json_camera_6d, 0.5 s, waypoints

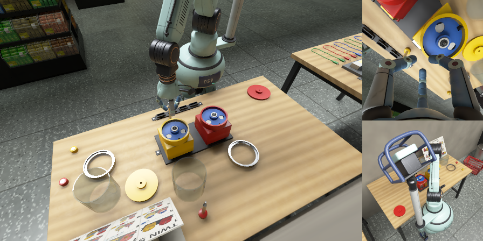R -42 -48 740, 4 66 75, -75 52 -42, 29, tips 0 -23 146, 20 11 146, -20 11 146. Base. Camera 718, -3 -65 -76
{"arm": {"position": [-0.042, -0.048, 0.740], "rotation": [0.662, 0.547, -0.512, -0.748, 0.517, -0.415], "gripper": 0.029, "thumb": [0.000, -0.023, 0.146], "index": [0.020, 0.011, 0.146], "middle": [-0.020, 0.011, 0.146]}, "base": [0.000, 0.000, 0.000]}

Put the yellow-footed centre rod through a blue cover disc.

{"arm": {"position": [-0.051, -0.085, 0.769], "rotation": [0.998, -0.069, 0.007, 0.057, 0.755, -0.653], "gripper": 0.025, "thumb": [0.000, -0.022, 0.146], "index": [0.019, 0.011, 0.146], "middle": [-0.019, 0.011, 0.146]}, "base": [0.000, 0.000, 0.000]}
